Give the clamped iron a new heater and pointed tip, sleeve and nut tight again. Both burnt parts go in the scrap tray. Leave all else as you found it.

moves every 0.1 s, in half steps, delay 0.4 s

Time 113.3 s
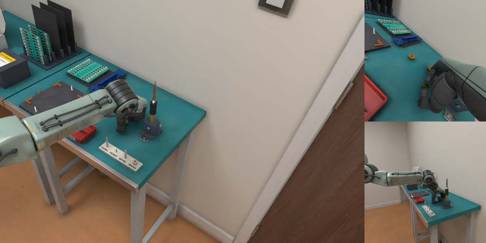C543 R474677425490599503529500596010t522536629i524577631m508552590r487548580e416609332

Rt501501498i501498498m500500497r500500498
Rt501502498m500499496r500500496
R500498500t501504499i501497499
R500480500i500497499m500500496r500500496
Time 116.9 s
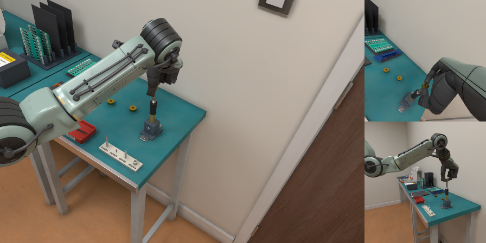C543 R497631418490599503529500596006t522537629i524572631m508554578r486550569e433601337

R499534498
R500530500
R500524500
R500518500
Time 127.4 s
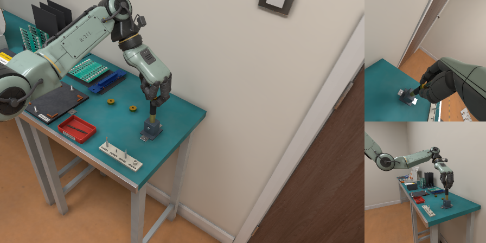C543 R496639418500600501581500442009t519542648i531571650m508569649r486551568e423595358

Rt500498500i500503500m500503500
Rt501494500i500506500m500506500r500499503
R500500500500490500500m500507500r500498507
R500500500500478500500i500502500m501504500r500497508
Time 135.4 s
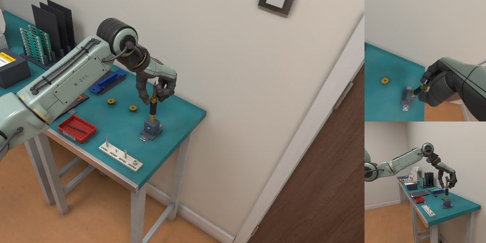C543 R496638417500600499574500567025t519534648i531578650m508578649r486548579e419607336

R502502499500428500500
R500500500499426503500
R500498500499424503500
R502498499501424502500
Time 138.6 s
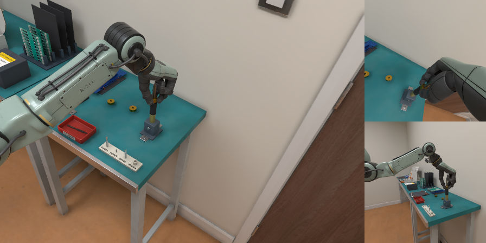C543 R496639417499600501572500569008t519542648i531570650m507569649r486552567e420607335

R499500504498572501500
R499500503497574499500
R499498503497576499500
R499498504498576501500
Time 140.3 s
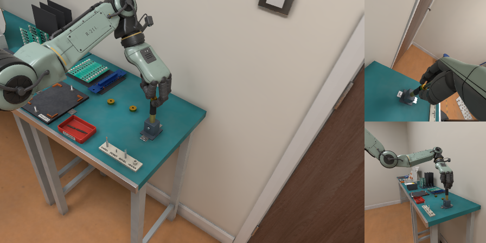C543 R496639418500600500575500434016t518538648i531574651m507573650r486552568e425592362

R499500498500424500500r500499504
R499500498500424500500
R499500498500424500500
R499500498502426499500
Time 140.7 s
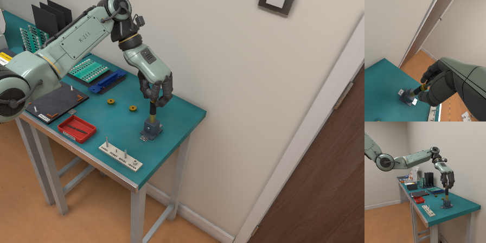C543 R496639418500600500589500455025t519534648i530578650m508579650r486550575e422597356

R501500497503430501500
R502500499503434501500
R502500499502434499500
R500502500500434500500
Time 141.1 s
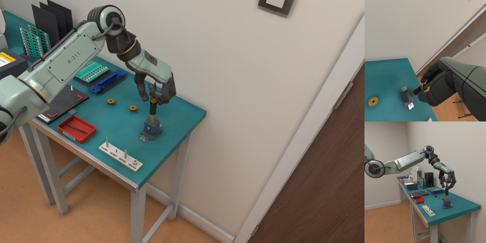C543 R496638418500600499599500512025t519534648i530578650m508578650r487549579e418605343

R500502500501436502500
R502500499501436502500
R502500499501434502500
R502500499501430502500
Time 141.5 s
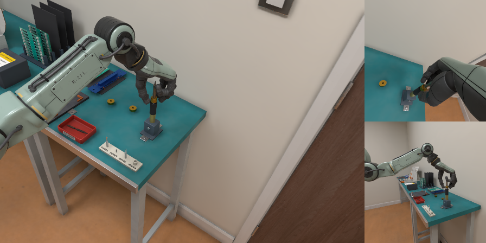C543 R496638417501600500580500560025t519534648i530578650m508578650r487549579e418607336

R502500499501428502500
R502500499501428502500
R500500500501424502500
R500500500499422503500
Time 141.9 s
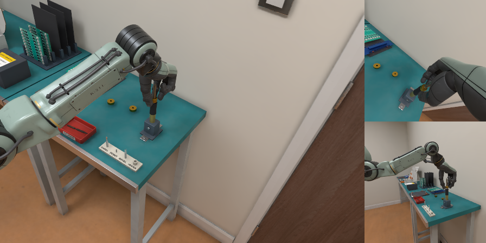C543 R496638417501600499540500591025t519534648i530578650m508578650r487549579e425605335

R501498502499422503500
R503498501499424503500t500503500i500498500m500497500
R502498499499428503500t500504500i500496500m500496500
R500498500500436500500t500504500m500495500
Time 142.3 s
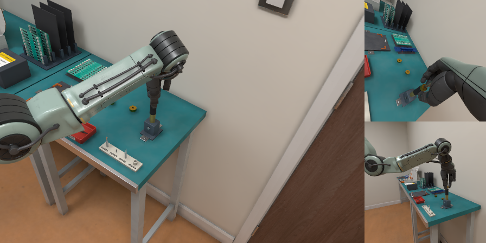C543 R496639417501600500485500599025t519534648i530578650m508578650r487549579e437598339

R498498501500442500500t500504500i500496500m500495500
R498498501498456501500t500504500i500496500m500495500
R498498501500472500500i500496500m500495500
Rt500499500i500496500m500499500
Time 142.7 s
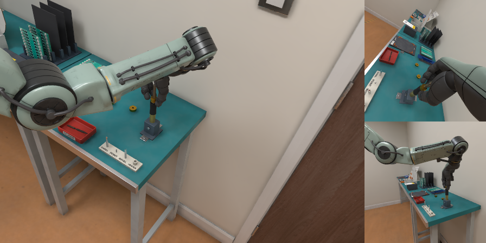C543 R497639417500600500433500574020t519536648i530576650m508575650r487549579e451584349

R500498500500504500500t500501500i500501500
R500500500498522501500t501509497i500498499m500496498r500500499
R502500499500540500500t501518495i499494498m500492497r500500496
R499500498500554500500t502523492i499490497m499489495
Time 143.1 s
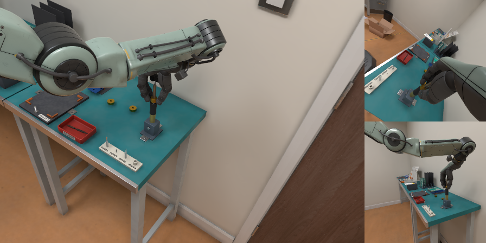C543 R496639418500600500412500547013t520539649i530572650m508570650r487549579e458572356

R497500499500562500500r500500496
R497500499500568500500i498490496r500500497
R496500499500574500500r500500497
R496500499500578500500t504520493r500501497
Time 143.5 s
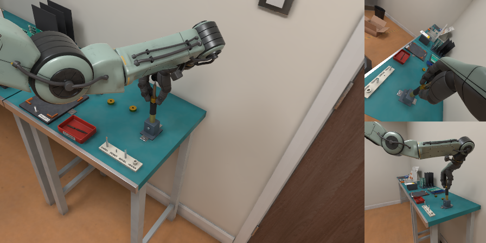C543 R497639418500600500420500560011t519540648i531571650m508569650r487549578e455578353

R496500499502578499500r500501497
R496500501501578497500
R496500501499576498500r500501497
R496500501500572500500
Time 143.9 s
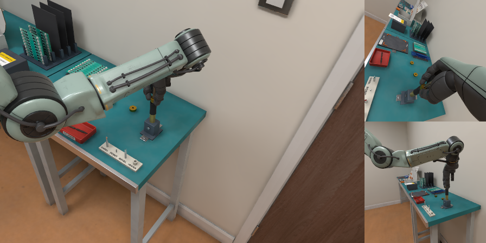C543 R497639417499600499461500592008t518541648i531570649m507568649r487549573e444593343

R496500501500570500500
R497500503499568498500r500501498
R497498503499566498500
R497498503499564498500
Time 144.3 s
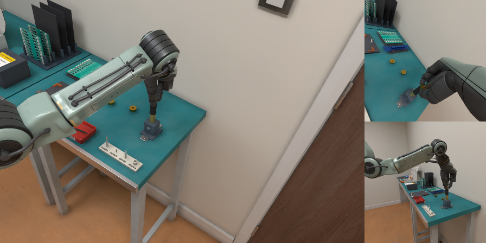C543 R496639417500600500519500598008t519542648i531570649m507568649r487550570e430603336

R497500503499566498500
R497500503499566498500
R498498505497566499500
R498498505498570501500
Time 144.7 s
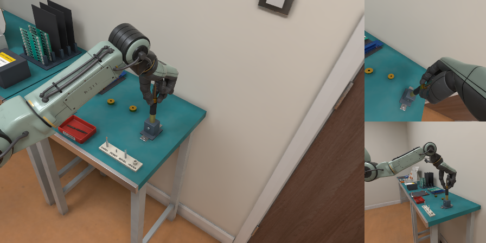C543 R496639417499600500566500575008t519542648i531571649m507568649r486551567e421607335

R499500504500572500500
R499498504497574499500
R499498504497576499500
R499498504498578501500
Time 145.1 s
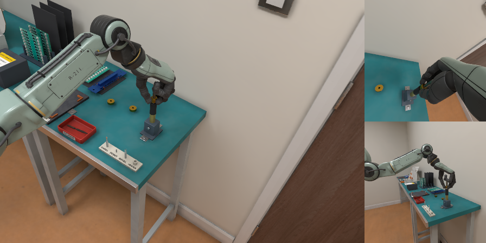C543 R496639417500600500594500534008t519542648i531571649m507568649r486551567e417607339

R499498504498574501500
R501498504498562501500t502510497i499494498m500496498
R501498504498542501500t500499500i500499500m500499500
R501498504498524501500i500501500m500501500
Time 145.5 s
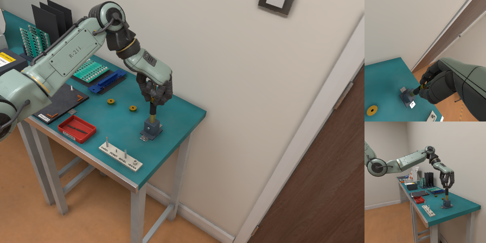C543 R496639417500600501597500478008t519542648i531571649m507568649r486551567e419601350

hold
Rt501500500i500501500m500501500
Rt501499500i500502500
Rt501495500i500505500m500505500r500500501
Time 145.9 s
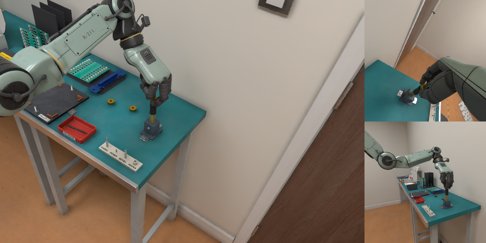C543 R496639418500600501577500437010t519541648i531571649m507568649r486551567e424593361

R501500502500494500500t501494500i499506500m500508500r500498506
R500500500500484500500t500496500m501509499r500497508
R497500499500466500500i500501500m501506500r500497508
R499500498500446500500m501501500r500499507
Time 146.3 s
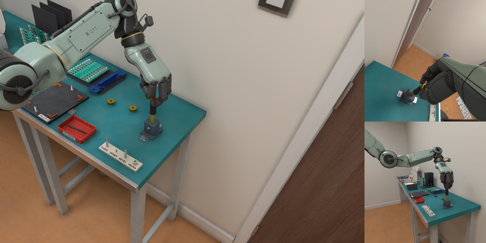C543 R496639418500600500575500434014t519539648i531573650m507571650r486551567e425592362

R499500498500432500500
R499500498500424500500
R499500498500422500500r500500501
R499502498502424499500r500500501
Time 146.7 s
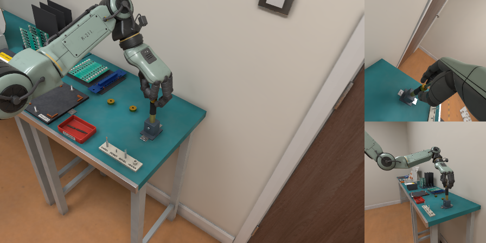C543 R496639418500600500586500449026t519534648i531578650m508580649r487548576e423595359

R499502498502428499500
R499500498502430499500
R502500499502432499500
R502500499503434501500
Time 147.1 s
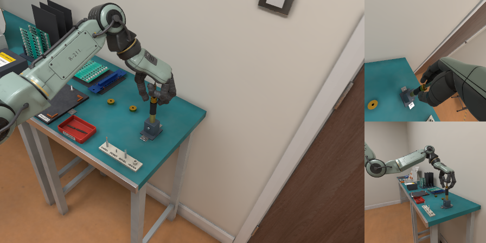C543 R496638418499600499600501505025t519534648i531577649m508578649r487548579e418603346

R502500499501436502500
R502500499501436502500
R500500500501434502500
R499500498501432502500
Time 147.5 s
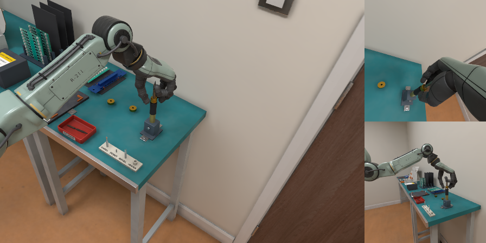C543 R496638417501600500583500555025t519534648i531577649m508578649r487548580e418607337

R502500499501432502500
R502502499501430502500
R502500499501426502500
R502500499501424502500
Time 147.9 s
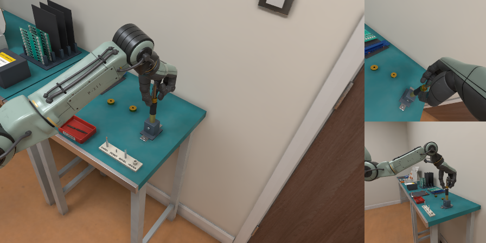C543 R496638417500600499546500589025t519534648i531577649m508578649r487548580e423606335

R502500499501424502500
R500500500499422503500
R500498500498424501500t500502500i500498500m500498500
R501498502500428500500t500504500i500496500m500496500
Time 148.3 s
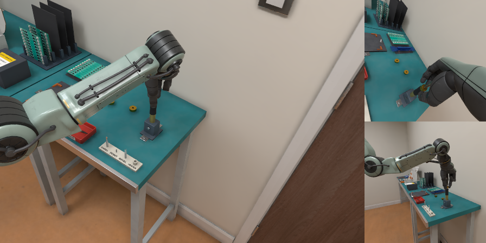C543 R496639417501600500492500600025t519534648i531577649m508578649r487548580e434601338

R501498502501434502500
R500496500498442501500t500503500i500496500m500496500
R500498500498456501500t500503500i500496500m500496500
R498498501500472500500i500496500m500496500
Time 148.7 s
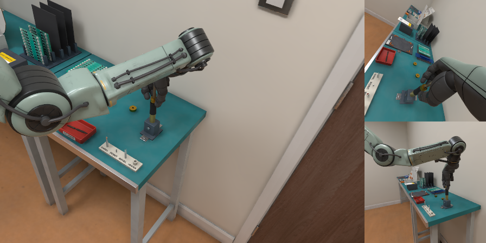C543 R496639417501600500438500579023t519535648i531577650m508577649r487548580e447589346

Rt500498500i500496500m500496500
R500498500500506500500t500498500i499501500m500496500
R500500500498522501500t500501500i499500500m500501500
R501500497500540500500t501510498i499496499m499497499r500500498
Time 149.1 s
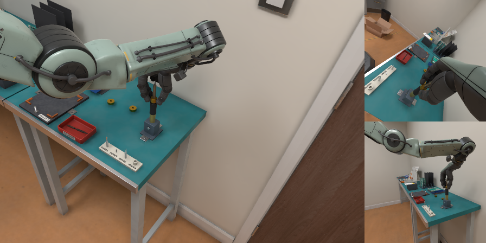C543 R497639418500600500413500549014t519539648i531572650m508572649r487548580e457574355

R501502497500554500500t502517496i499492498m499494497r500500496
R497500499500562500500t502521493i498489496m499490495
R497500499500568500500i498489496r500500496
R497502499500574500500t503520493i498488496r500500497
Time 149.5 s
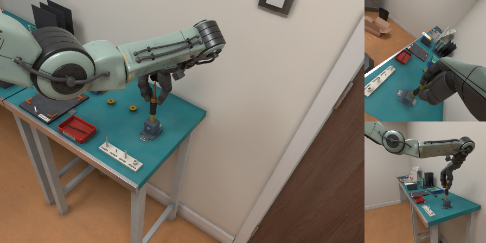C543 R496638418500600500417500556014t519538649i530571650m508571650r487548580e457574355

R497500499500578500500m500492497r500500497
R496500499502578499500r500501497
R496500501501576497500r500501497
R496500501499574498500
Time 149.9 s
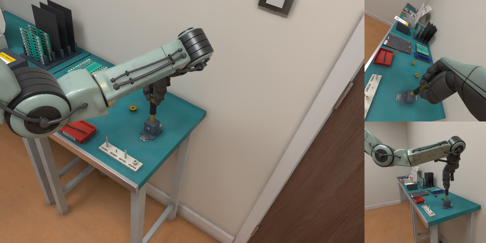C543 R497639417500600499454500589009t518541648i531570650m507568648r487548575e447589346

R496500501500572500500t505519494r500501497
R496500501500570500500
R496500501499568498500
R497500503499566498500r500501498
